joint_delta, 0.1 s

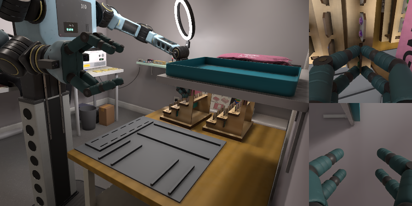R joints 53 96 -80 119 -64 -30 148, 552 -389 403, 99 14 -1, 1 0 100, 48, tips 18 -32 131, 19 32 131, -19 32 131, -19 -32 131. L joints 52 64 -70 93 -111 61 16, 521 345 162, 27 -6 -96, 93 -23 28, 0, tips 19 7 130, 19 -7 131, -19 -7 130, -19 7 130. Torso joints 807. Base. Camera 785 -735 470, -36 88 -31, 92 40 5

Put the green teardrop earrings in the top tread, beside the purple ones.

R500500500500500500500501t500500500i500500500m500501500r500500500 L506479496476501519494500t500491496i500515492m500515493r500486493 B500500500
